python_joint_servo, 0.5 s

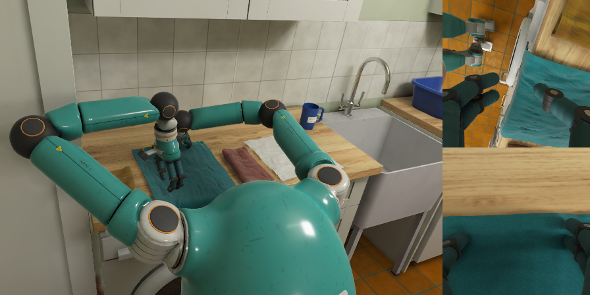R joints 125 37 -96 79 -112 67 -10, 691 -31 20, 62 -8 -78, -6 -100 5, 115, tips 0 -67 145, 12 65 147, -12 66 146. L joints 134 72 -73 130 -58 87 99, 335 112 131, 1 -8 -100, 98 18 0, 40, tips 0 29 145, 12 -28 147, -12 -28 147. Torso joints 401. Camera -459 416 738, 75 -44 -49, -45 -89 10
right.servo_j([2.180, 0.654, -1.680, 1.379, -1.953, 1.177, -0.176])
right.gripper.move(0.115)
right.move_thumb(0.000, -0.067, 0.145)
right.move_index(0.012, 0.065, 0.147)
right.move_middle(-0.012, 0.066, 0.146)
left.servo_j([2.336, 1.264, -1.268, 2.262, -1.010, 1.521, 1.721])
left.gripper.move(0.040)
left.move_thumb(0.000, 0.029, 0.145)
left.move_index(0.012, -0.028, 0.147)
left.move_middle(-0.012, -0.028, 0.147)
torso.move(0.401)

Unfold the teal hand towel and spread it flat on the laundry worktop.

right.servo_j([2.150, 0.586, -1.667, 1.170, -1.916, 1.130, -0.319])
right.gripper.move(0.113)
right.move_thumb(0.000, -0.066, 0.145)
right.move_middle(-0.012, 0.064, 0.146)
left.servo_j([2.336, 1.264, -1.268, 2.260, -1.011, 1.522, 1.720])
left.gripper.move(0.041)
